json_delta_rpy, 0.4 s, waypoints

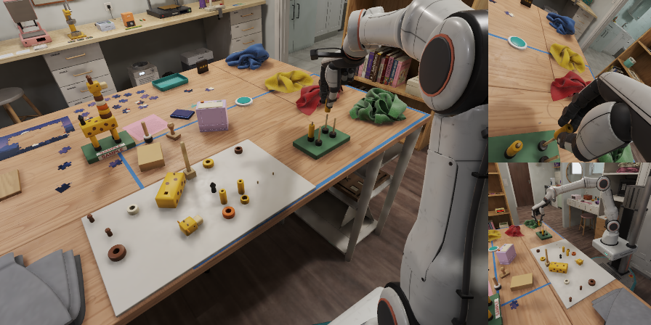R 643 -355 148, 5 -3 -100, 87 -49 6, 8, tips 22 51 176, 34 80 178, 9 81 178, -14 61 80, -31 59 72. Base. Camera 36 286 586, 69 -36 -63, -50 -86 -7

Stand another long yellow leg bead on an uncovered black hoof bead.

{"arm": {"position": {"x": -3.0, "y": 0.9, "z": -25.9}, "rotation": {"roll": -0.7, "pitch": -0.6, "yaw": 0.0}, "grip": 0.00, "thumb": {"thumb_x": 1.0, "thumb_y": 12.2, "thumb_z": -3.5}, "index": {"index_x": -1.6, "index_y": -7.1, "index_z": -2.3}, "middle": {"middle_x": -0.3, "middle_y": -6.0, "middle_z": -2.5}, "ring": {"ring_x": -0.2, "ring_y": 0.4, "ring_z": -0.3}, "little": {"little_x": 0.8, "little_y": -0.5, "little_z": 0.5}}, "base": {"forward": 0.1, "left": 0.0, "turn_left": 0.0}}
